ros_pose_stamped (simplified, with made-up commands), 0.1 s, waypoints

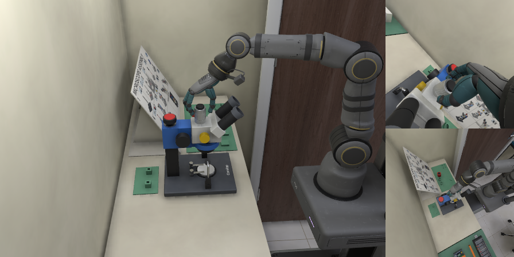R 495 -80 1080, -1 -1 -100, 100 2 -1, 41, tips 13 12 104, 20 66 105, 5 66 105. Base. Camera 559 763 1597, -4 -82 -57, -100 6 -2
pose: {position: {x: 0.4947, y: -0.0798, z: 1.0804}, orientation: {x: -0.699, y: -0.715, z: 0.008, w: 0.001}}
gripper: {position: 0.0413}
thumb: {thumb_x: 0.0126, thumb_y: 0.0124, thumb_z: 0.1044}
index: {index_x: 0.0198, index_y: 0.0661, index_z: 0.1053}
middle: {middle_x: 0.0054, middle_y: 0.0663, middle_z: 0.1051}
base: {forward: 0.0000, left: 0.0000, turn_left: 0.000}

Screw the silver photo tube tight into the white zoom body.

pose: {position: {x: 0.4966, y: -0.0800, z: 1.0817}, orientation: {x: -0.388, y: -0.922, z: 0.002, w: -0.002}}
gripper: {position: 0.0409}
thumb: {thumb_x: 0.0128, thumb_y: 0.0119, thumb_z: 0.1044}
index: {index_x: 0.0203, index_y: 0.0668, index_z: 0.1054}
middle: {middle_x: 0.0054, middle_y: 0.0664, middle_z: 0.1050}
base: {forward: 0.0002, left: 0.0000, turn_left: 0.000}
